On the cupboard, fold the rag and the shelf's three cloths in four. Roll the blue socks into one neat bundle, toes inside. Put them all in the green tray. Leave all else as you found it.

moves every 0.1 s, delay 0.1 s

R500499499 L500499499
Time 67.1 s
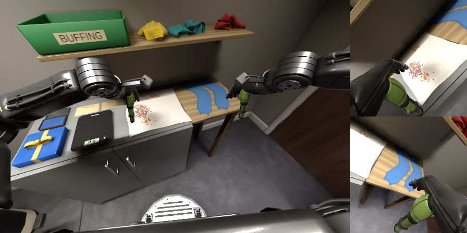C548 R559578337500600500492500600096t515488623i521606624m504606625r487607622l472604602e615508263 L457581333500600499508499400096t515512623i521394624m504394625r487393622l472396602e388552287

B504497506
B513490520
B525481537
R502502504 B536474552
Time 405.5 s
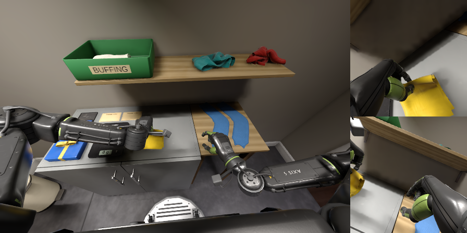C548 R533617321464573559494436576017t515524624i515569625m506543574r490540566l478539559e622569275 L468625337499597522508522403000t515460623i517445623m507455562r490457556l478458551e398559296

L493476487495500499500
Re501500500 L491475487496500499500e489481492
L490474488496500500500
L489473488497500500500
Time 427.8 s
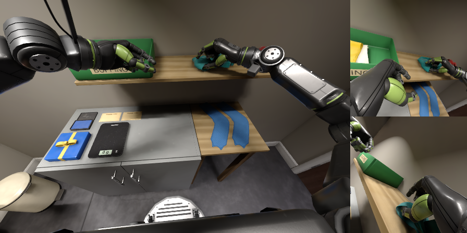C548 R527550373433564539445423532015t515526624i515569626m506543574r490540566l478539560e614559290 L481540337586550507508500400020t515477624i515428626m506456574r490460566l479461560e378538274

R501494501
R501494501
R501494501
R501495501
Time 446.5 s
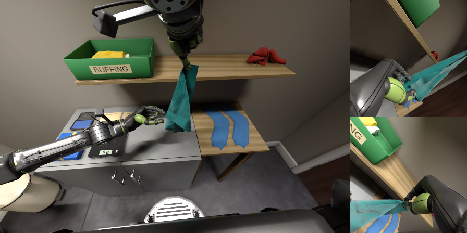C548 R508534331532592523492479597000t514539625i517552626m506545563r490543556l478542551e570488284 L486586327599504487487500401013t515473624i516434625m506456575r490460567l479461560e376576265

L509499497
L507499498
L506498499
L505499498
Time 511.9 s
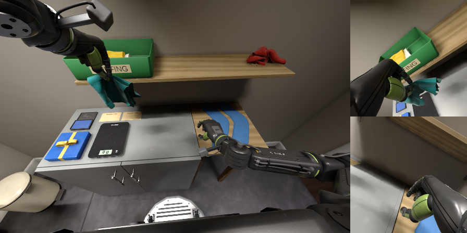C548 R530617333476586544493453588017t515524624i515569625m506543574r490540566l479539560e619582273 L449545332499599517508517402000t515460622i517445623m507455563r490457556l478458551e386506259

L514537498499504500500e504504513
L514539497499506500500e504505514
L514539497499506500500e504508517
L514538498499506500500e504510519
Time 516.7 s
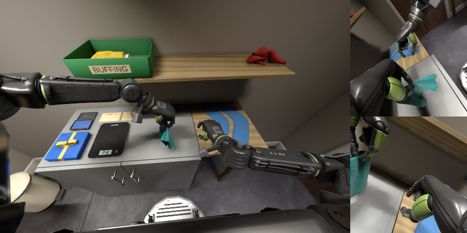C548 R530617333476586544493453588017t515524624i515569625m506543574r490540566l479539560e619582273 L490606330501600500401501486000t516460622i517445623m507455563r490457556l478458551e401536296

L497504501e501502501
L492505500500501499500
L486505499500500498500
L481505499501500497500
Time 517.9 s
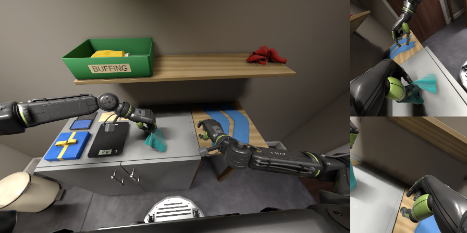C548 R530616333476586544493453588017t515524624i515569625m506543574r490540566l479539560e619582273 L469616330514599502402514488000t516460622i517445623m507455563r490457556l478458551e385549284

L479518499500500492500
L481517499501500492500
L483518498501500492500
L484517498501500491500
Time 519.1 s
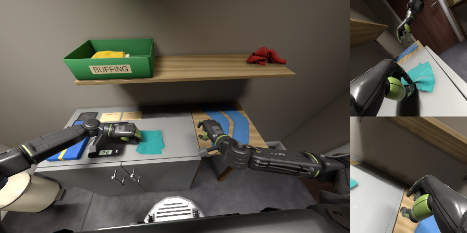C548 R530617333476586544493453588017t515524624i515569625m506543574r490540566l479539560e619582273 L452637330547588506412547489000t516460622i517445623m507455563r490457556l478458551e378577267

hold
hold
hold
hold
L501499499
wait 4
R499499499 L500499499500500501500
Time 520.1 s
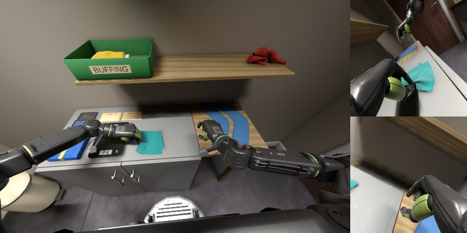C548 R530617333476586544493453588017t515524624i515569625m506543574r490540566l479539560e619582273 L452637330547588505413548489000t516460622i517445623m507455563r490457556l478458551e378578267

R498499499500500499500 L500499499500500502500t500498500i500502500m500500502r500501502l501501501e500501500
R498498499499500499500 L500498500500500503500t500506501i499495501m500501504r501503504l501503503e500501500
R497498499 L499498499500501503500t499510502i498491502m500503508r500502508l500501505e500498501
R497498499499500500500 L499498499500501503500t499511502i498490502m500501508l500501504
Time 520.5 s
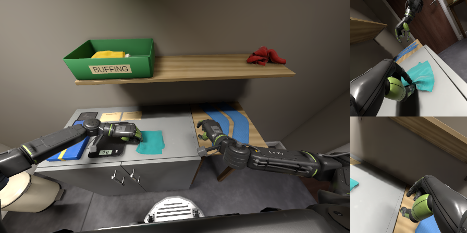C548 R529617333476587543493454588017t515524624i515569625m506543574r490540566l479539560e618583274 L452637330545589505411545489000t516461623i516444624m507455565r490459558l478459552e378577267

R496499499498499500500 L500499499500500503500t499510501i499492501r500500504
R495499499498499500500 L500499499500500503500t500506500m499499503r500500502l500500502
R492500497497499499500 L499499499500500503500m499500502
R488501494496497499500 L499498500r500500501l500500502
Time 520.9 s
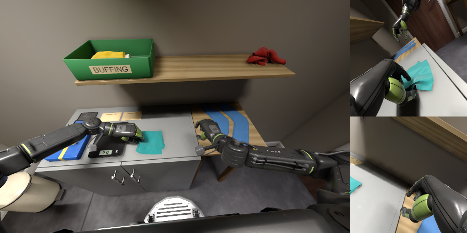C548 R528617333476588541492456590017t515524624i515569625m506543574r490540566l479539560e617584276 L452637329541591505409541490014t514474624i515433626m506457573r490460565l478460557e377576268

R482502491494495498500 L499498500500500502500
R477504487493493498500 L499497499500500503500l501500501
R473506485491491497500 L498495499500500503500l501500501
R470508483490490496500 L498493499500500503500
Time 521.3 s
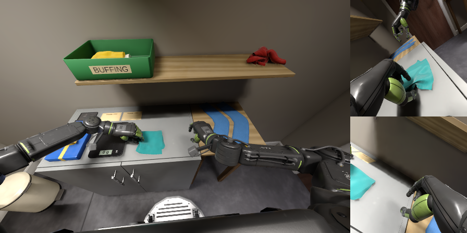C548 R518619328476592529483466593017t515524624i515569625m506543574r490540566l479539560e612587281 L451636330537593504408537490015t515475624i515432626m506457574r490460566l478460559e377575268

R468508483489489496500e475505525 L497490499499500503500l500501501
R468508483488488496500e474502526 L495488498499500504500
R469508484488488496500e473502523 L495486498500500504500
R471508486489489495500e473502521 L495485499500500504500
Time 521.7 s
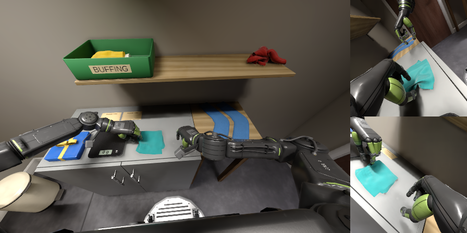C548 R506623321478597511467482593017t515524624i515569625m506543574r490540566l479539560e602589291 L449632329533594504406533490015t515475624i515432626m506457574r490460566l478461560e376571267

R475507489491489495500e476499519 L494484499500500504500
R480507492491489496500 L494485499499500503500
R484506495492490496500 L495487498499500502500
R486506497493490495500 L496489498500500502500
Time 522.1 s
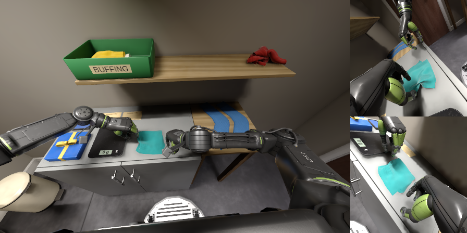C548 R494627316486599491449501586017t515524624i515569625m506543574r490540566l479539560e591589299 L446626329527596503404527489015t515475624i515432626m506457574r490460566l478461560e375567266

R488506498493489493500 L496492499500500502500
R489506499493489493500 L496493499
R490506499494490493500 L496494499500500501500
R491505498495491494500 L497494499
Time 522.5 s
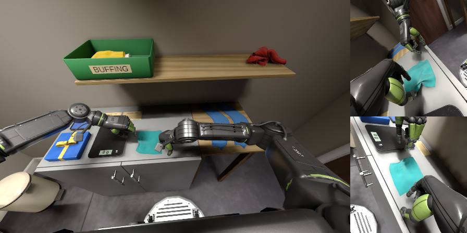C548 R489630315499598479437516576017t515524624i515569625m506543574r490540566l479539560e583587305 L444623329525597503404525489015t515475624i515432626m506457574r490460566l478461560e374565265

R494503499496493495500 L498495499500500501500
R497502499497496497500 L499497499
R499500499499498499500
hold
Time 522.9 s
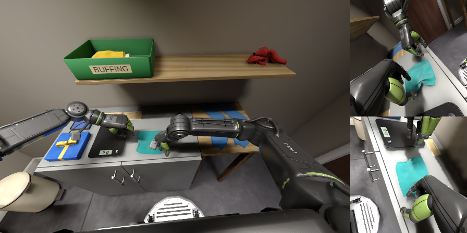C548 R486632314507596473432524569017t515524624i515569625m506543574r490540566l479539560e577585308 L443622329524597503404524489015t515475624i515432626m506457574r490460566l478461560e373564265

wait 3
L501498499
R502499500
hold
L501499499
hold
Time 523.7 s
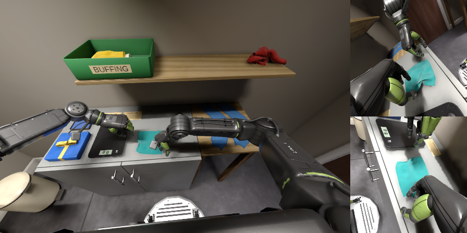C548 R486632314507596473431524569017t515524624i515569625m506543574r490540566l479539560e577585308 L443622329524597503404524489015t515475624i515432626m506457574r490460566l478461560e373564265

hold
R501500499
R500502499
R499505499
R499507500
R499507500
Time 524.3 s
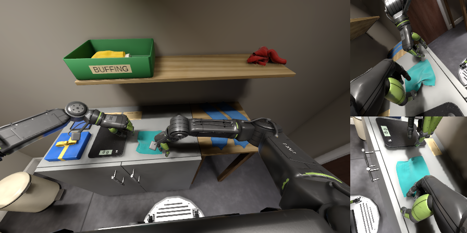C548 R486634314507596473432524569017t515524624i515569625m506543574r490540566l479539560e576586308 L442622329524597503404524489015t515475624i515432626m506457574r490460566l478461560e373564265

R498507499
R499506499500501500500
R500503500
R500501500500500500500
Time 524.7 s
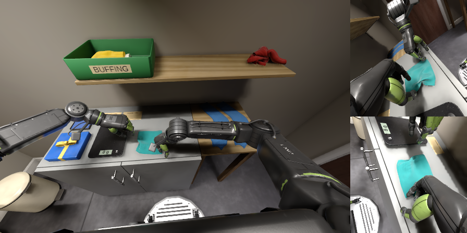C548 R485637314507596473432524569017t515524624i515569625m506543574r490540566l479539560e576588307 L442622329524597503404524489015t515475624i515432626m506457574r490460566l478461560e373564265

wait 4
R501499499
R501500499
hold
R501500499
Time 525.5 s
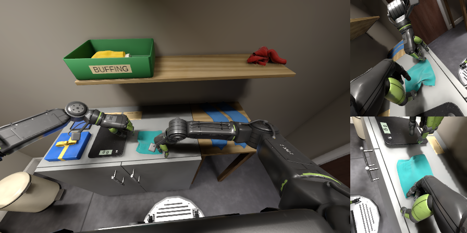C548 R485637315507596473432524569017t515524624i515569625m506543574r490540566l479539560e575588307 L442622329524597503404524489015t515475624i515432626m506457574r490460566l478461560e373564265

R501500499
R501501499
hold
R501500499
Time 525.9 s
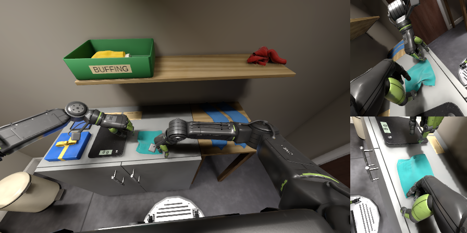C548 R485638314507596473432525569017t515524624i515569625m506543574r490540566l479539560e575588307 L442622329524597503404524489015t515475624i515432626m506457574r490460566l478461560e373564265

hold
R501500499
hold
R501500500
R501501500
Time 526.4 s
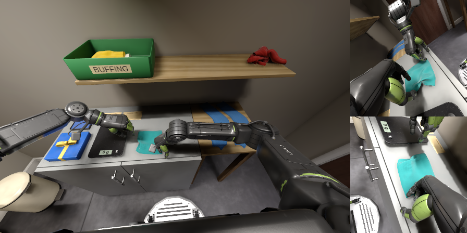C548 R485638314507596473432525569017t515524624i515569625m506543574r490540566l479539560e575588307 L442622329524597503404524489015t515475624i515432626m506457574r490460566l478461560e373564265

hold
R501500499
R501500499
hold
R501500499
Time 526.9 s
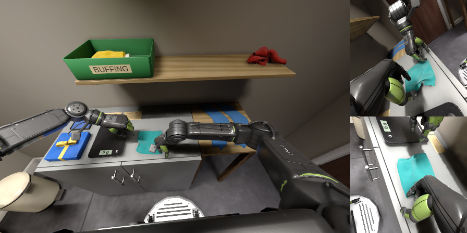C548 R485639315507596473432525569017t515524624i515569625m506543574r490540566l479539560e575589307 L442622329524597503404524489015t515475624i515432626m506457574r490460566l478461560e373564265

R501500499
R501501499
hold
R501500499
